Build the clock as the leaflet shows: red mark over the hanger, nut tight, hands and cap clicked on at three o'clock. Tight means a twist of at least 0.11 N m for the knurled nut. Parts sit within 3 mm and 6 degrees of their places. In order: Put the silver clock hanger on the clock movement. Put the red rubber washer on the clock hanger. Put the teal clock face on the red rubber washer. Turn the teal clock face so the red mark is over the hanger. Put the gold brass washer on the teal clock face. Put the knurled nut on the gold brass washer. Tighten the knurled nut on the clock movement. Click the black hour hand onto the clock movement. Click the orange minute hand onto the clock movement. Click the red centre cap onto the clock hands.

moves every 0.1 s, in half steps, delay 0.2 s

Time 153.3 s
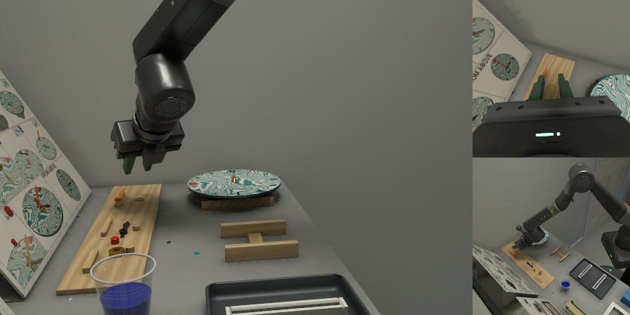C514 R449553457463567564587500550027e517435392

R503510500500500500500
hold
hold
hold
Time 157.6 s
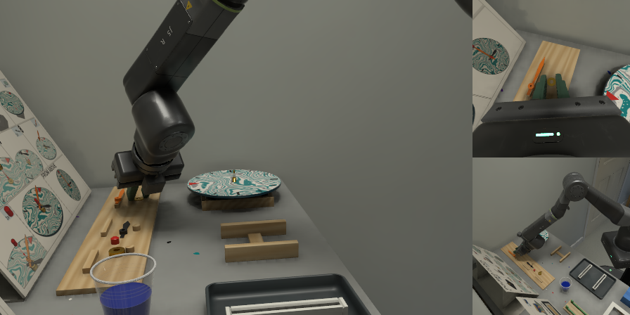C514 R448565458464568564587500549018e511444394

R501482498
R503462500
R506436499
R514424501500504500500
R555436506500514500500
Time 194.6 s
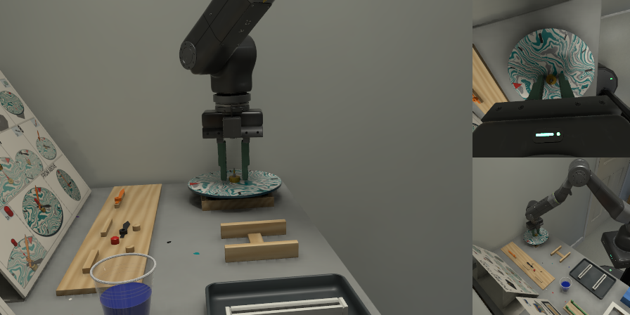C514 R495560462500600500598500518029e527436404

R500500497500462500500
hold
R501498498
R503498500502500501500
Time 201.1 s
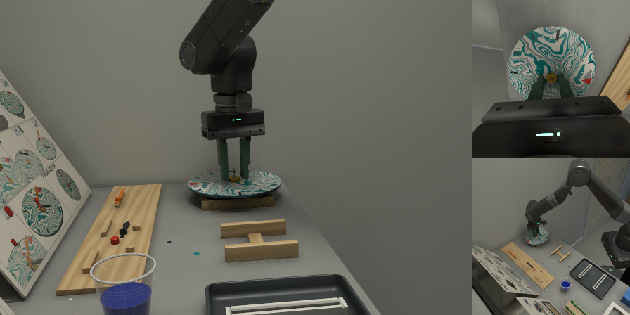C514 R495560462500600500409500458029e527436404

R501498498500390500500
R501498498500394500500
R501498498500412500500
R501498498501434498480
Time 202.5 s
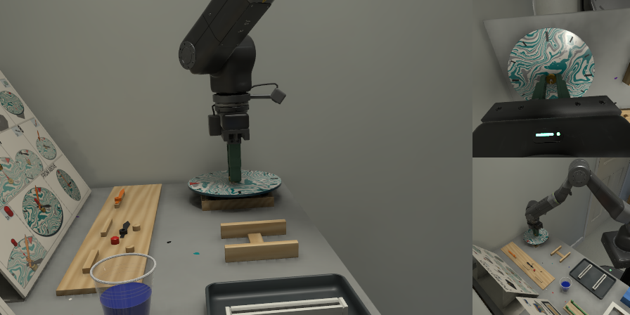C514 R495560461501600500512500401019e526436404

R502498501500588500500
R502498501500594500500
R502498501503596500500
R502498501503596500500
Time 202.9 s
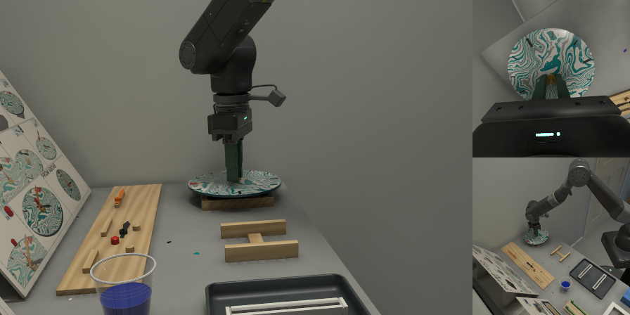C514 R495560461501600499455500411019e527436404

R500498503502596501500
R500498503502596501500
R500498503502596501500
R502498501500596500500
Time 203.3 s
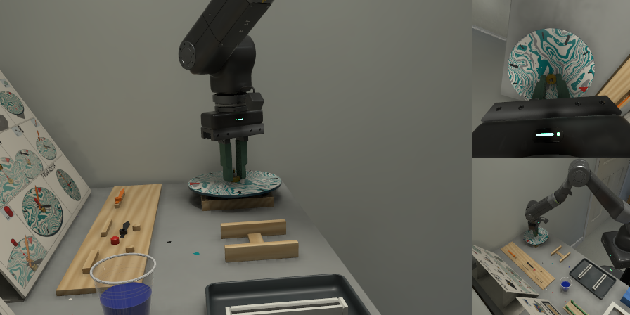C514 R495560461501600499407500463019e527436404

R503498502500598500500
R503498502502598501500
R503498502503596500500
R503498502501596498500
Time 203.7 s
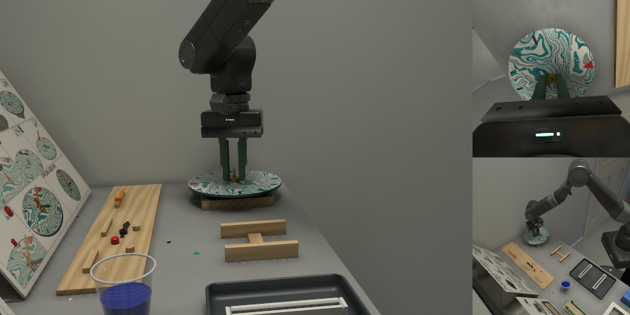C514 R495560461500600499406501534019e527436404

R502498501500598500500
R502498501502598501500
R503498502503598500500
R500498500501596498500
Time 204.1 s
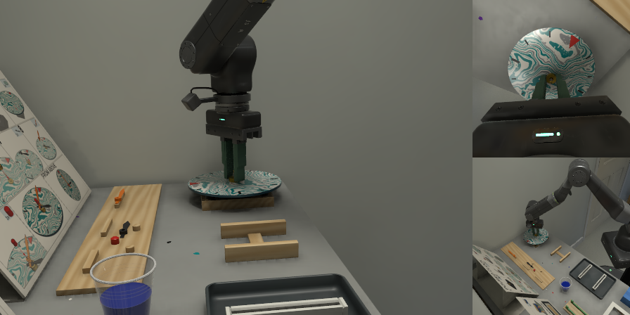C514 R495560461500600499452501587020e527436404

R497498500502592501500
R498498503502578501500
R499498504502560501500
R500498503503534500500
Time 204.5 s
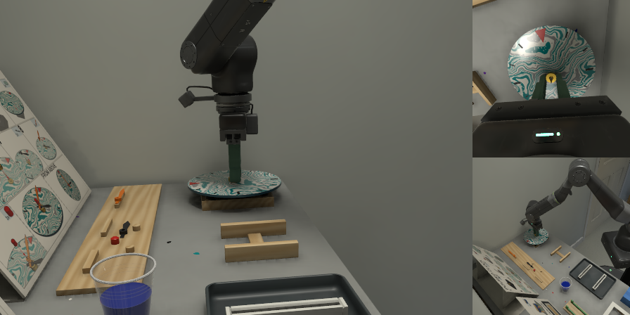C514 R495560461500600499518501598020e527436404

hold
R500498503502504501500
hold
hold
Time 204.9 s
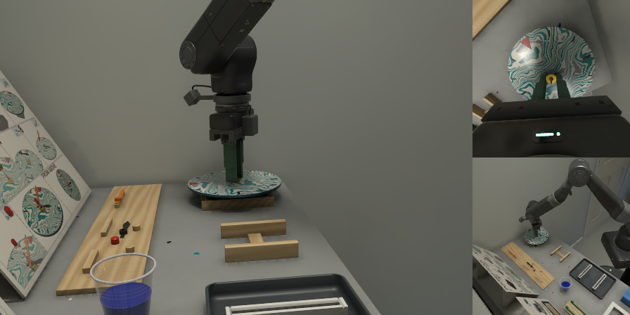C514 R495560461500600500538500592020e527436404

R501498498500500500500
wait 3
R501498498500500500514
R501498498500500500511
hold
hold
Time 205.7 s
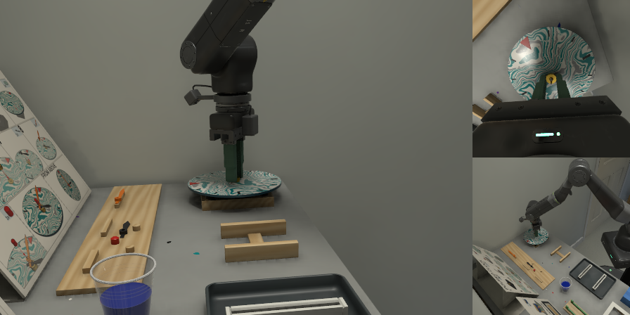C514 R495560461500600499539501592020e527436404

hold
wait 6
R500500497502500501500
hold
R501498498
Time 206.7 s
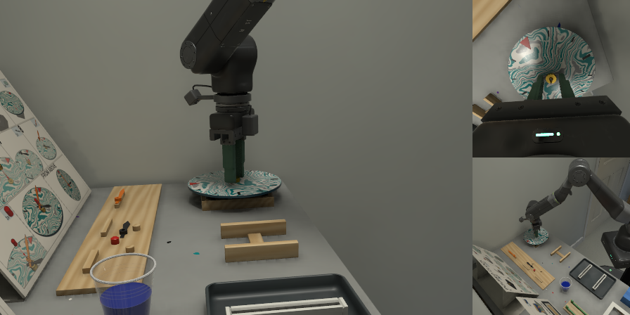C514 R495560461499600499539501592031e527436404

hold
R501496498
R501484498
R500468500500500500490
R490456487499496512500
R475452466496488525500
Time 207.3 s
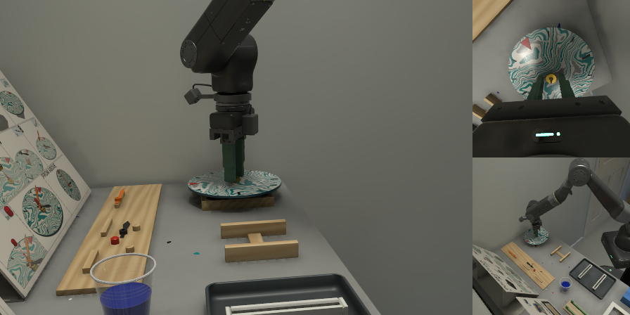C514 R495559461499600500539500592031e527435403

R457464440493480540500
R439484419490476553500
R427494408496476559500
R422492401504478561500
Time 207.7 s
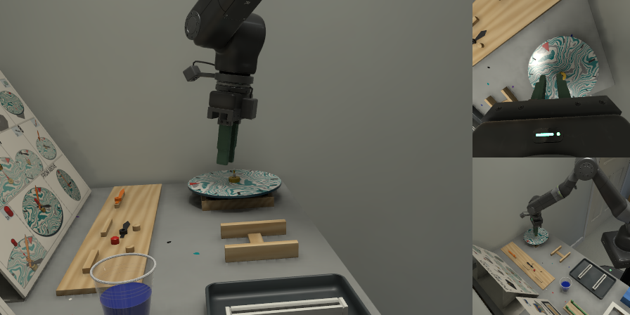C514 R489550454482598496530509595021e532427398

R423492397512484554500
R426492399518490546500
R434498408521494536500
R444508421520496523500
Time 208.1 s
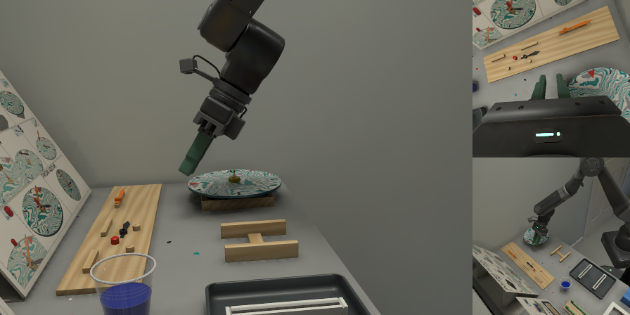C514 R472549433443582493508514599021e534422393

R462524444513498512500
R480540467506498505500
R492540484
R499528494
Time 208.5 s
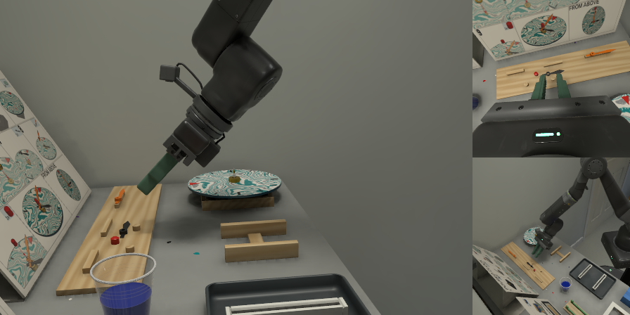C514 R459552416429571502504500600021e528425390

R501512498
R501504498
hold
hold
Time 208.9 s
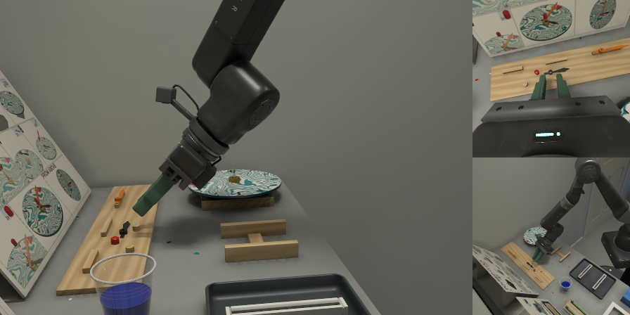C514 R459557415429571502503500600021e526427392

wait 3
R490504497
R477508498
R467512498
R464514498
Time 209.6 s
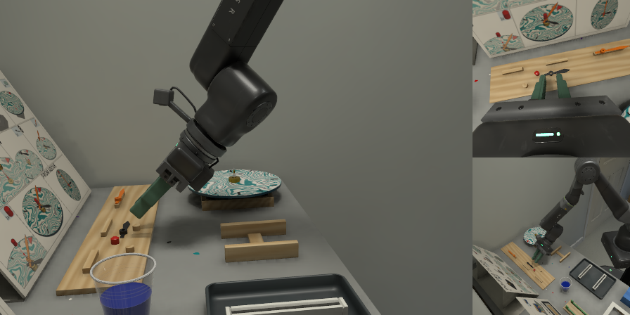C514 R456559415429570502503500600021e524429392

R474518498
R487520498
R496518499
R500512500
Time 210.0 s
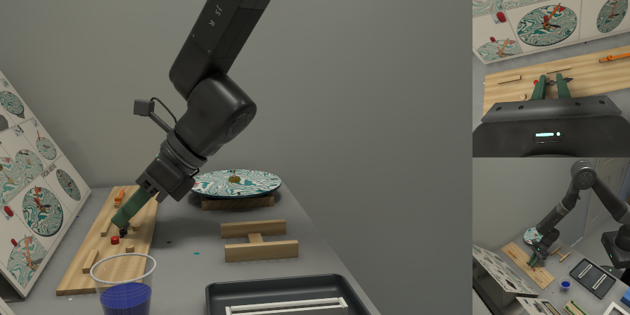C514 R450563415429571502503500600021e519433392

R503506500
hold
hold
R501498498500500500479
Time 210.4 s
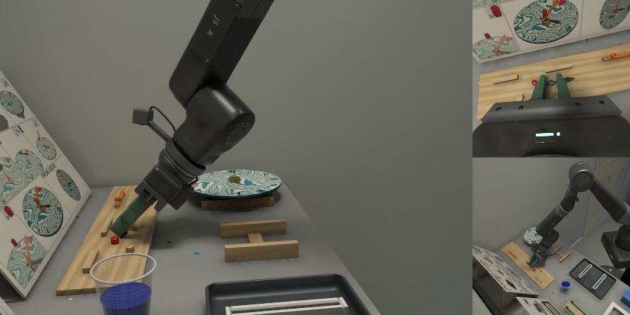C514 R450565415429571502503500600021e518435393

hold
hold
hold
hold
hold
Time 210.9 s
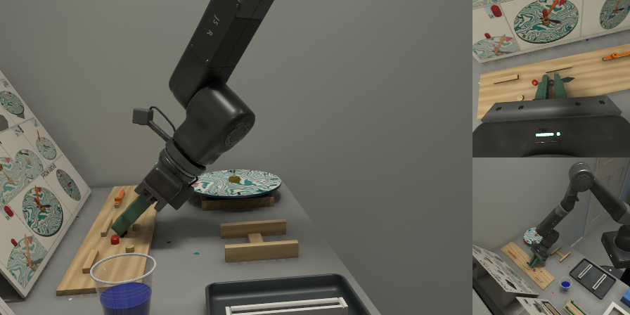C514 R450565415429571502503500600011e518435393

R501482498
R503460500
R506434502
R513420512
R542438544
R571468576
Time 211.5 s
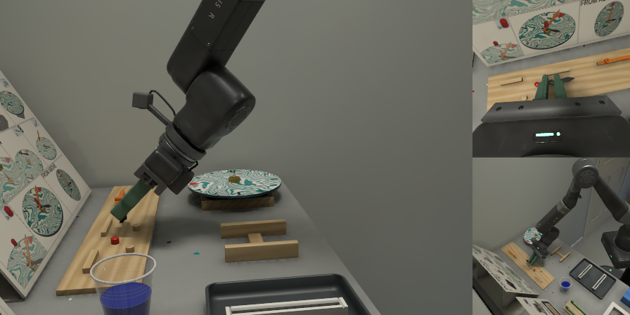C514 R450554416429570502503500600011e524425388

R584490591
R587496593
R587498591
R585500589
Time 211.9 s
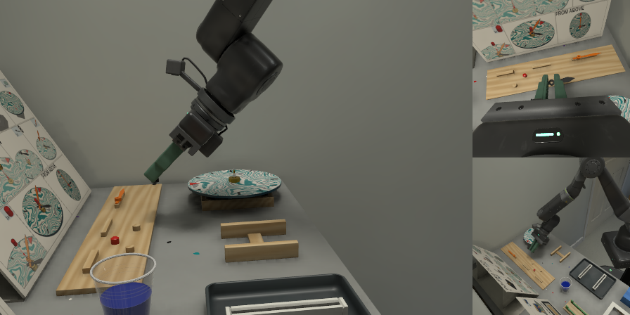C514 R463548430429570502503500600011e533423394

R579500582501502498500
R570500573
R557502560
R545504546
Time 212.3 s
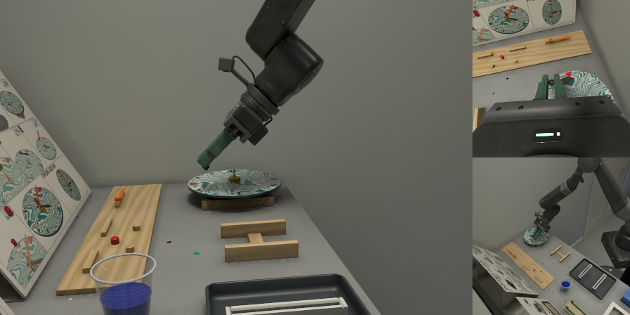C514 R484548451429571502504500600011e546425407

R526508525
R513512510
R503510502
hold
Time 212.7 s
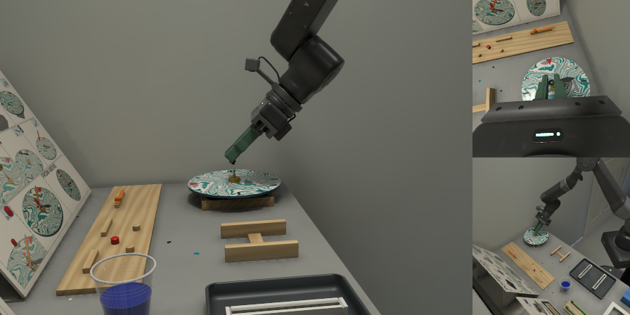C514 R493550460429571502504500600011e550428412

hold
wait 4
R501500498
R500504500500502503500
R500508500
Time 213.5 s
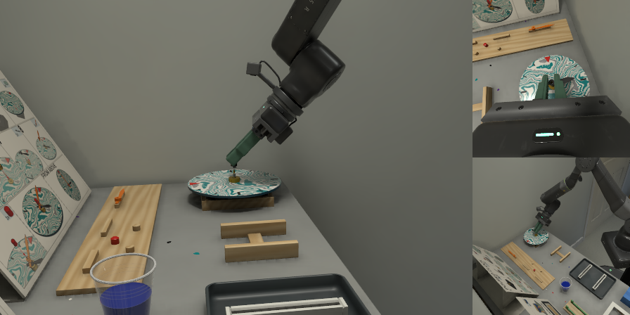C514 R493551461430571503504500600011e550428412

R501510498500500500500
R501510498
R500510497
R500508497
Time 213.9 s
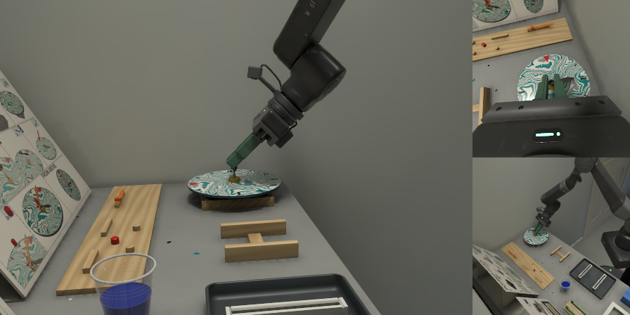C514 R493553461429570503504500600011e549430414

R500508497
R501510498
R501510498
R500508497
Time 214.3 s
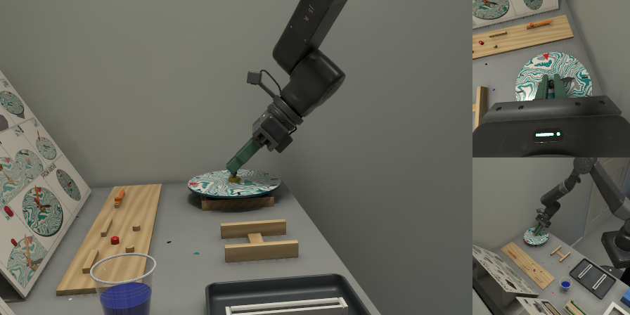C514 R493555461429570503504500600011e549431415

R500502497
R500498497
R500494497
hold
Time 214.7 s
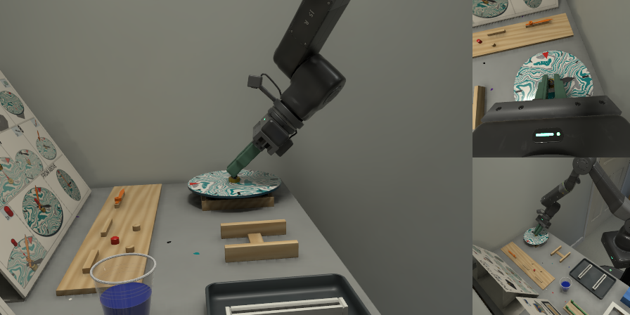C514 R493556461429570503505500600011e549432416

hold
hold
hold
hold
R501498498500500500514
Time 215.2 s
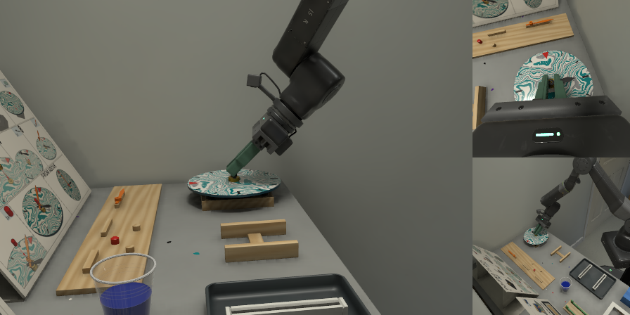C514 R493556461429571503504500600011e549432415

R501498498500500500511
hold
hold
hold
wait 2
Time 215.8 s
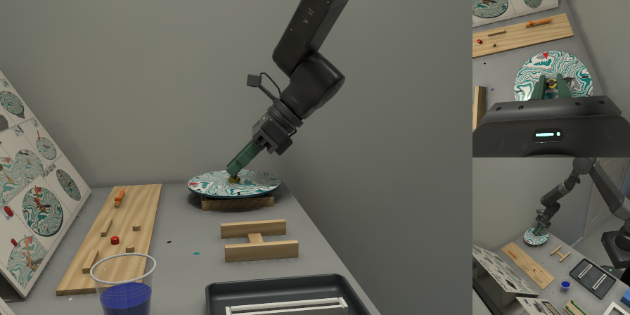C514 R493556461429571503504500600022e549432415

hold
R500482497
R495464496502502501500
R475460494504518501500
R452466491507536500500
R428478489507550500500
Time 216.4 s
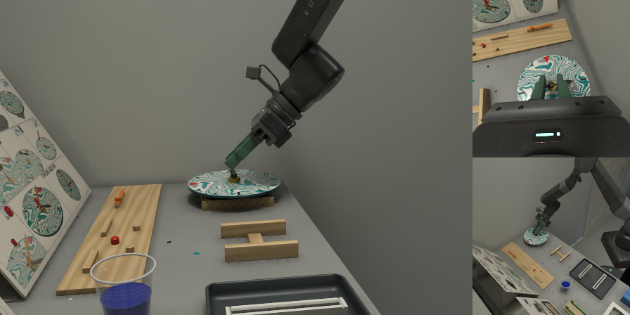C514 R490550461429570508510499599022e549428411

R417492487507560500500
R414498485507566500500
R413496482506568502500
R416496482504566501500
